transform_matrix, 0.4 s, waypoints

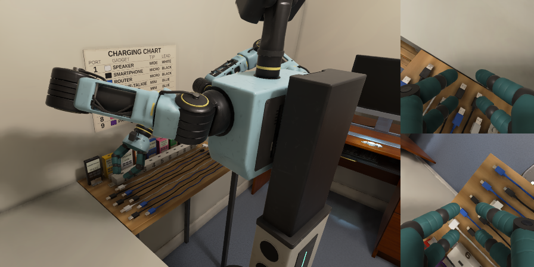R 390 -171 140, 4 -44 -90, -73 60 -33, 17, tips 19 -16 131, 19 17 131, -19 17 131, -19 -17 131. L 330 300 124, -18 64 -75, 78 56 28, 19, tips 19 17 131, 19 -19 131, -19 -19 131, -19 19 131. Base. Camera -322 557 579, 68 -60 -42, -65 -76 5
right matrix: -0.685 -0.727 0.037 0.390 -0.664 0.603 -0.442 -0.171 0.299 -0.328 -0.896 0.140; gripper: 0.017; thumb: 0.019 -0.016 0.131; index: 0.019 0.017 0.131; middle: -0.019 0.017 0.131; ring: -0.019 -0.017 0.131
left matrix: -0.600 0.779 -0.185 0.330 0.531 0.560 0.636 0.300 0.599 0.283 -0.749 0.124; gripper: 0.019; thumb: 0.019 0.017 0.131; index: 0.019 -0.019 0.131; middle: -0.019 -0.019 0.131; ring: -0.019 0.019 0.131
base: 0.000 0.000 0.000

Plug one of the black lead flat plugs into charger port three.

right matrix: -0.646 -0.762 0.033 0.393 -0.682 0.558 -0.474 -0.178 0.343 -0.329 -0.880 0.127; gripper: 0.013; thumb: 0.019 -0.015 0.131; index: 0.019 0.014 0.131; middle: -0.019 0.014 0.131; ring: -0.019 -0.014 0.131
left matrix: -0.456 0.869 -0.193 0.332 0.530 0.439 0.725 0.313 0.715 0.228 -0.661 0.104; gripper: 0.016; thumb: 0.019 0.016 0.131; index: 0.019 -0.016 0.131; middle: -0.019 -0.017 0.131; ring: -0.019 0.017 0.131
